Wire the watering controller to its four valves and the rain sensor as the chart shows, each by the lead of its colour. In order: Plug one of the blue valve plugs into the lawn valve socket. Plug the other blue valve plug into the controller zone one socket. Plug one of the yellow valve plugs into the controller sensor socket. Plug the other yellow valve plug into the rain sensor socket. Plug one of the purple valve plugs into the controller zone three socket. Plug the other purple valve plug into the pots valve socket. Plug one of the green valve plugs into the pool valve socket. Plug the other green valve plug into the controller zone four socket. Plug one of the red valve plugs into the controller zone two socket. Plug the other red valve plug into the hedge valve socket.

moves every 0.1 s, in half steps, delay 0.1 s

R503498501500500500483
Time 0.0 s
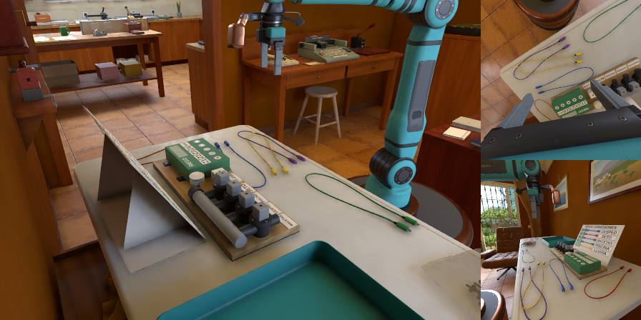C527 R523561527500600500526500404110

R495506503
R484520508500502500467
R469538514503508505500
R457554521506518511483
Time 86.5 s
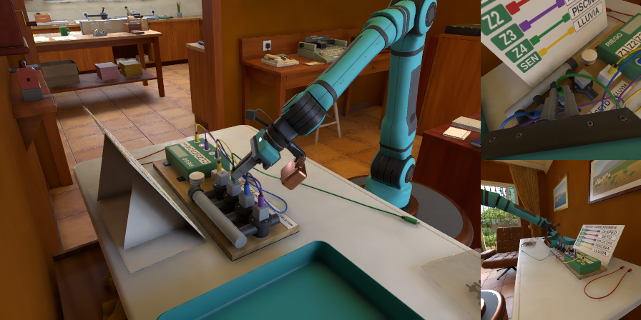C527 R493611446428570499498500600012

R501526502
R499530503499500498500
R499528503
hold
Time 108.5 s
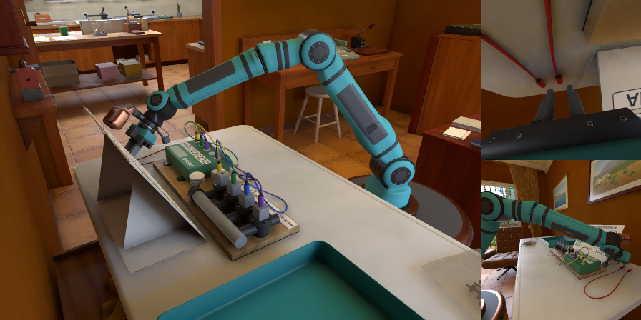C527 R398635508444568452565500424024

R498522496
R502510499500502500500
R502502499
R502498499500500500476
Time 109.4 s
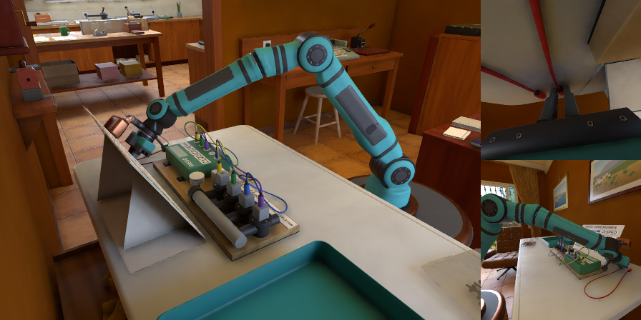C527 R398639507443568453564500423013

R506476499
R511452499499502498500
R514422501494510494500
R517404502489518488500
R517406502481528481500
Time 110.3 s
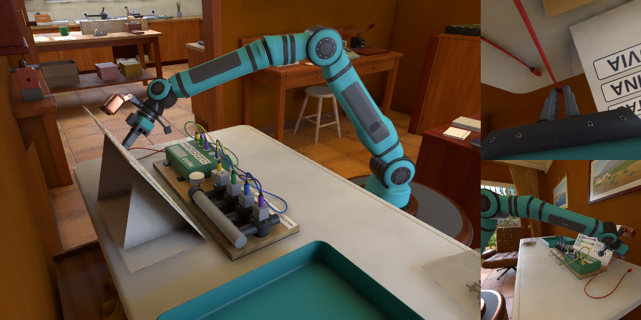C527 R401619508444569455546481413013

R514432501475536475500
R517434502473536476500
R522436502472538474500
R527440504472538474500
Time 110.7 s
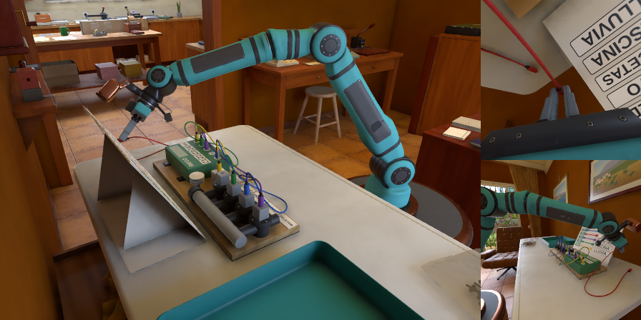C527 R403608508445571456522462410013

R531440504474538473500
R536442503475536475500
R540446503475536475500
R546452505475536475500
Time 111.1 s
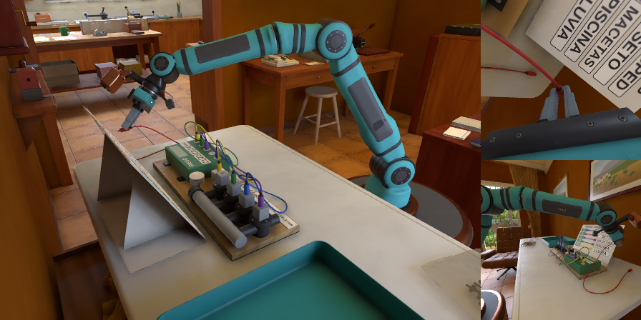C527 R408600509446572457498448415013

R551456507474536473500
R557464506474536473500
R560470506474536473500
R562476505474536473500
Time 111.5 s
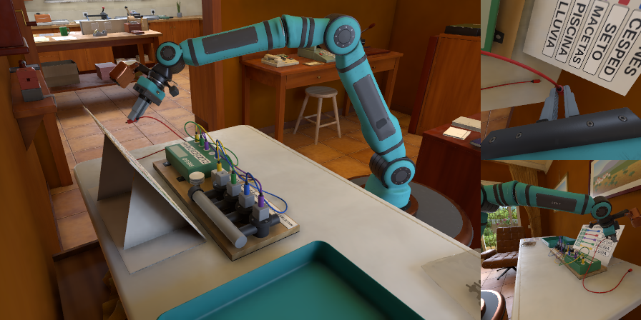C527 R416594510448574457473438426012

R565480506474536473500
R566486505474536473500
R567490507474538473500
R567492507475538475500
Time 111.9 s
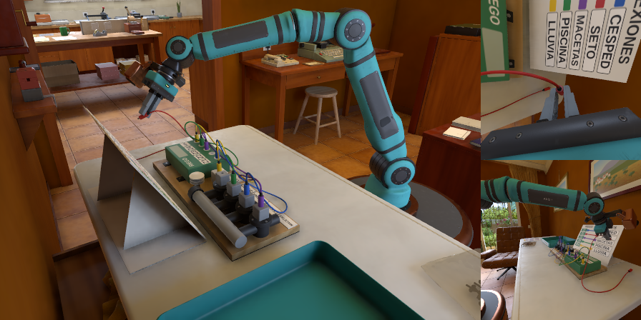C527 R426592511450575456451434443012

R567494507474536473500
R567494507475536475500
R567496507474536473500
R569496506474536473500
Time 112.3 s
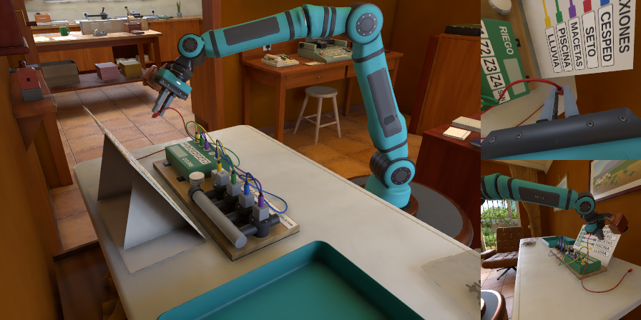C527 R435591512452576456434435461012

R569496506474536473500
R569496506474536473500
R569496506474536473500
R569494506474536473500
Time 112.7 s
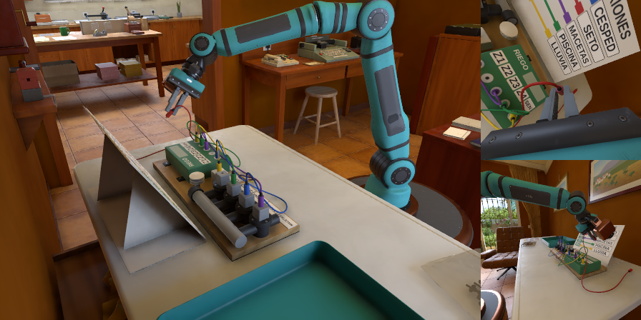C527 R445591513454576454420442485012

R568496504474536473500
R568498504474536473500
R568500504474536473500
R570504503474536473500
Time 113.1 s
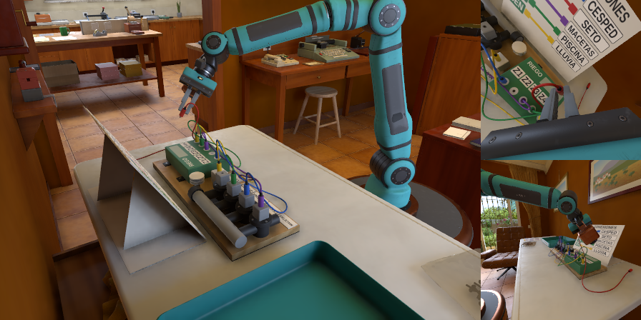C527 R455591514455576452412454509012

R570508503474536473500
R567512503475536475500
R564520500475536475500
R560526497474536473500
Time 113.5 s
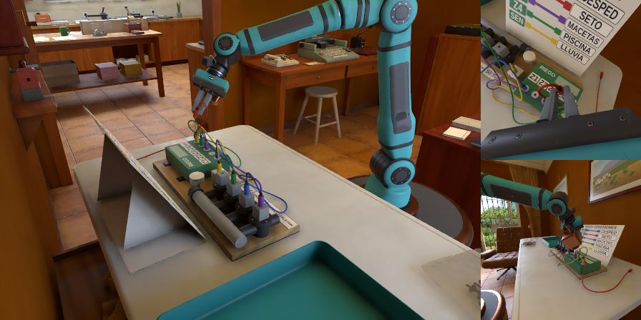C527 R467593514456575450411471535012

R557536497474536473500
R555548493474536473500
R553560492475534475500
R544570490480528479500
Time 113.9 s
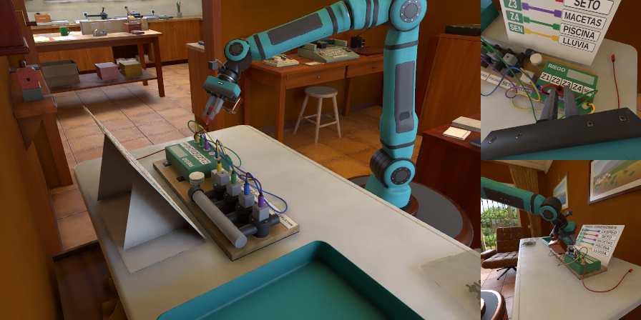C527 R474599514457574449416488553012

R536574490487520484500
R527570490
R519558492
R511536494
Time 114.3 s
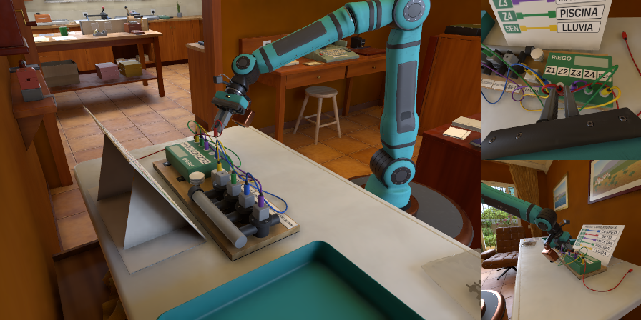C527 R479610512458574448422499562012

hold
hold
R503498501498500501500
hold
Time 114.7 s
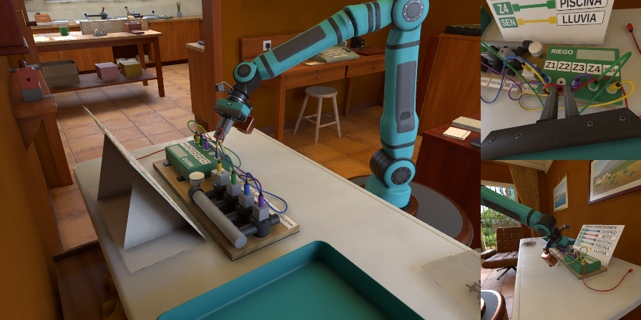C527 R480614512458574448422499562012

hold
R502498499
hold
hold
hold
